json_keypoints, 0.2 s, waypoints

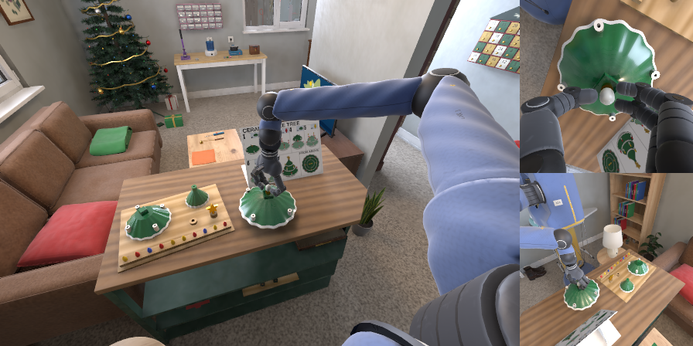R 715 -316 141, 0 0 -100, 93 36 0, 26, tips 0 -25 158, 15 24 160, -15 24 160. Camera 135 -40 780, 70 -29 -65, -38 -92 0
{"arm": {"points": [715.2, -316.1, 260.9, 693.0, -324.4, 141.0, 736.2, -307.7, 140.8], "thumb": [0.0, -24.8, 158.1], "index": [15.2, 23.9, 160.0], "middle": [-15.2, 24.0, 159.8]}}

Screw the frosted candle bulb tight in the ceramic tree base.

{"arm": {"points": [715.3, -316.6, 260.0, 698.3, -332.9, 140.1, 730.9, -300.4, 139.9], "thumb": [0.0, -24.7, 158.1], "index": [15.2, 23.8, 160.1], "middle": [-15.2, 23.7, 159.8]}}
